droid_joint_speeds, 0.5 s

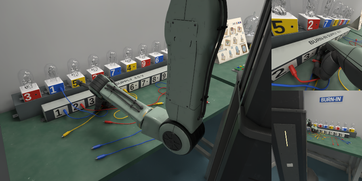R joints 18 -10 109 -31 -71 83, 471 -222 -3, 36 -1 -93, -3 -100 0, 0, tips 22 42 128, 26 65 130, 8 52 83, -13 49 74. Torso joints 680. Base. Camera 9 427 554, 34 -79 -51, -92 -39 0

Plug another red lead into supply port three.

[-0.03, 0.01, 0.13, -0.01, -0.15, -0.02, 1.00, 0.000, -0.005, 0.004, -0.001, 0.007, 0.005, 0.000, 0.002, -0.011, 0.000, 0.004, -0.011, 0.000, 0.000, 0.000, 0.000]
